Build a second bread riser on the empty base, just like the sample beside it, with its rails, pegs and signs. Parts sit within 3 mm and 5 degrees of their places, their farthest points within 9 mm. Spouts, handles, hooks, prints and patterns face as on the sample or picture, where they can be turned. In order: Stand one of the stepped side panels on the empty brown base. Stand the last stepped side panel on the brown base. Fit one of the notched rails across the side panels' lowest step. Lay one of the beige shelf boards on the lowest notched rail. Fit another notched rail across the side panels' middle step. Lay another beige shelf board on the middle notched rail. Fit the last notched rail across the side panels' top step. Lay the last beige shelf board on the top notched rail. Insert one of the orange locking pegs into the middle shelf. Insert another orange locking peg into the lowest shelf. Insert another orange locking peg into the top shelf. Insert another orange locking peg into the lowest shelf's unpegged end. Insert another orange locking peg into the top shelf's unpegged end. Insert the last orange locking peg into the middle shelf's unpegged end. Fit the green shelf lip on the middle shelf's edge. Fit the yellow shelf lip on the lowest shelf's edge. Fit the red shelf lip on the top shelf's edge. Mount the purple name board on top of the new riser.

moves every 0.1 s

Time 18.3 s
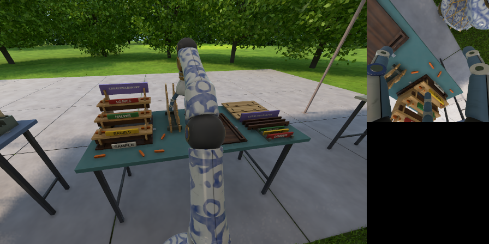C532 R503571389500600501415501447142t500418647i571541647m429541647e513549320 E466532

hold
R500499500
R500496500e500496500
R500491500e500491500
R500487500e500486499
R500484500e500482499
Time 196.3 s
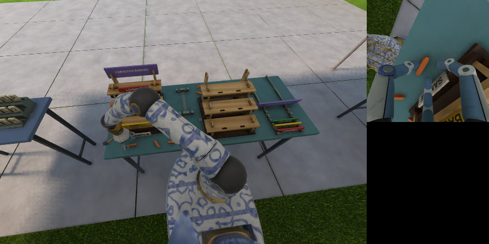C558 R410701341500600501482499598043t500470647i526515647m474515647e468589336 E493560

R504502501500498499500
R506501502500498500500
R505501502500498500500
hold
hold
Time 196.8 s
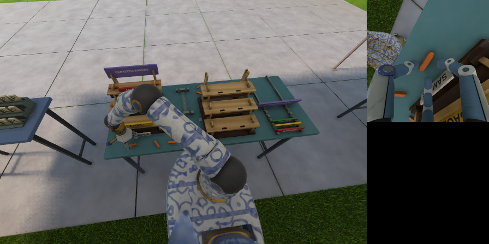C558 R414700341500600501479499598043t500470647i526515647m474515647e469587337 E493560

R496502501
hold
R496503501t500503500i497498500m502498500
R496508501t500505500i495497500m504497500
R496513501t500505500m504497500
R495515501t500505500i495497500m505498500
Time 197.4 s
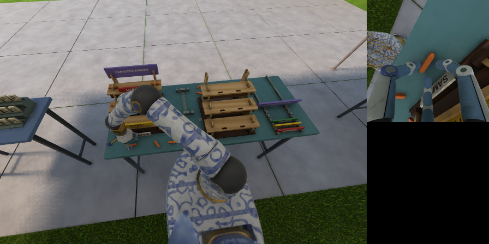C558 R414703341500600501479499598035t500475647i522513647m477513647e469589337 E493560

R495516501t500505500i495497500m505498500
R496514501t500505500i495497500m505498500
R496510502t500505500i495497500m505497500
R496506502500500500500t500505500i495497500m505497500
Rt500505500i495497500m505497500
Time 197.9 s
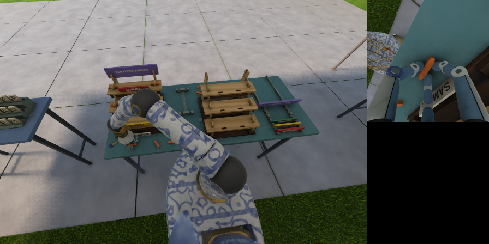C558 R414708341500600501479499598020t500482647i515509647m484510647e467592337 E493560

Rt500501500i495497500m505497500
Rt500499499i500499499m505496499
Rm506496499
Rm505496499
Rt500505498i495497498m502498498
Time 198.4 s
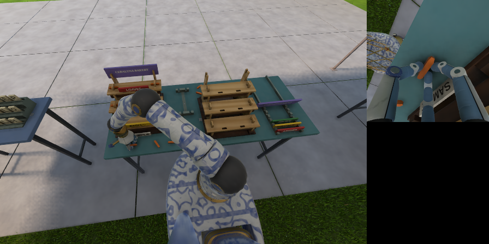C558 R414708341500600501479499598015t500481647i514508646m490507647e467592337 E493560

Rt500509497i490494496m505496496
R496502501t500512496i487492494m509493494
R497497501t500511495i491493495
R499490502t500511495i496493497m506492496
R508480504i497493497m505493496
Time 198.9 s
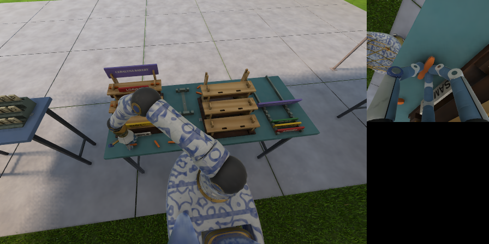C558 R415706341500600501479499598007t500483647i506506644m494506645e468590337 E493560

R520474506500500499500t500510495m504492496
R531473510i493494495m507494494
R539476514500501499500
R544479516e530441481
R545482518e531445481
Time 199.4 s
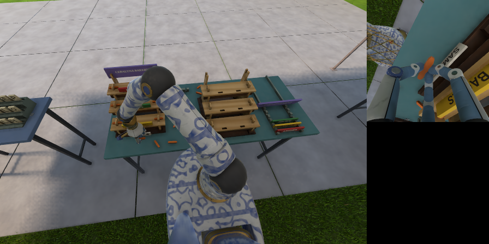C558 R434691346499600502481498598007t500483646i506506644m494506644e482572341 E493560

R545484519499500499500
R544484520499501499500
R544485521
R544485521
R545485521499501499500
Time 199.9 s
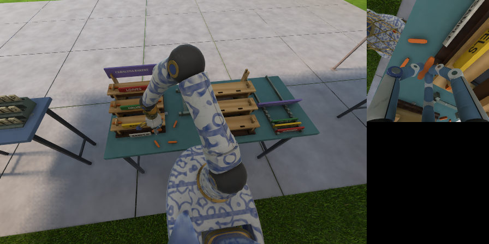C558 R458683355499600501482499598007t500483646i506506644m494506644e501560344 E493560

R544485521
R544485522500501499500
R543485522
R542485523
R541483526500501500500
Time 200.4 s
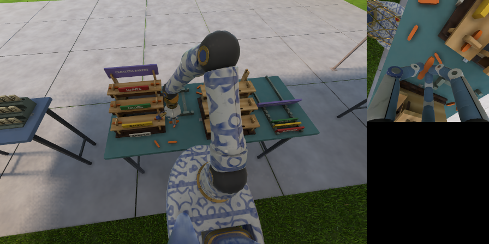C558 R487674366500600501484499599007t500483646i506506644m494506644e520553343 E493560

R542482527
R543484525500501500500
R544485526
R545484528500501501500
R545485528500501501500
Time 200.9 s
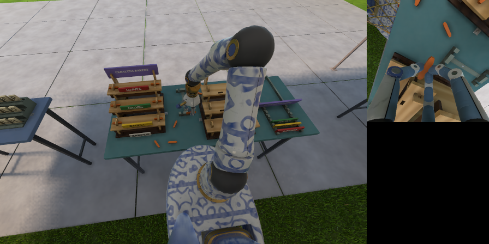C558 R511666376500600501485499599007t500483646i506506644m494506644e536549341 E493560

R545486528501501501500
R546488529e524473455
R548491531501501501500e524476459
R549497533501501501500
R548503533502501500500
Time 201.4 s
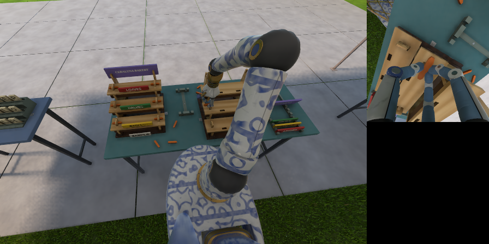C558 R540661388500600500487500599007t500483646i506506644m494506644e549552340 E493560

R540511531
R529517528503502500500
R518517524
R510512520
R505506518
